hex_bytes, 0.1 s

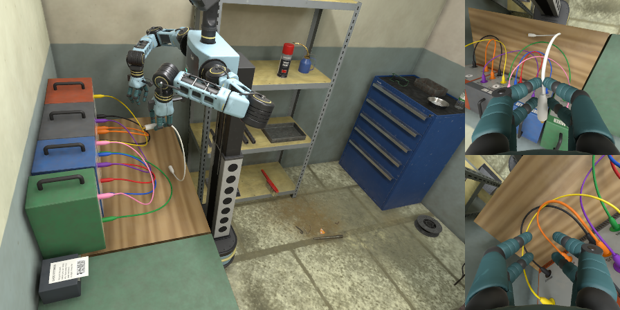R -379 812 1476, 0 100 0, -39 0 -92, 30, tips 19 -23 131, 19 23 131, -19 23 131, -19 -23 131. L -185 639 1003, -14 96 26, 50 29 -82, 0, tips 19 7 130, 19 -8 129, -19 -14 131, -19 14 131. Base. Camera 1916, 8 60 80, 99 -13 0

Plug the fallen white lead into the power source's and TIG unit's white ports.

9198678528057F98B7BB48008008008008008008008008008008008007DB8F18917CD7E7796FFF800800800800800800800800800800800800800800800
